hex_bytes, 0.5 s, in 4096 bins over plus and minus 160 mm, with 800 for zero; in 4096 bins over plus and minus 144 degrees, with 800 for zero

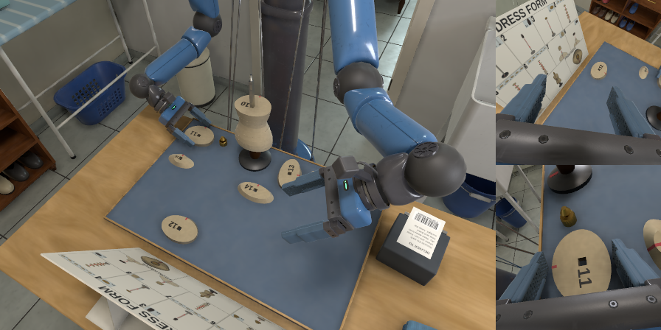R -196 790 773, 73 58 -36, -49 8 -87, 86. L 50 505 301, -83 55 6, 7 0 100, 82. Base. Camera 821, -4 78 63, 100 5 0

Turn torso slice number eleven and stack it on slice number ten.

8308007DE804813800369800800800800800800200800800800
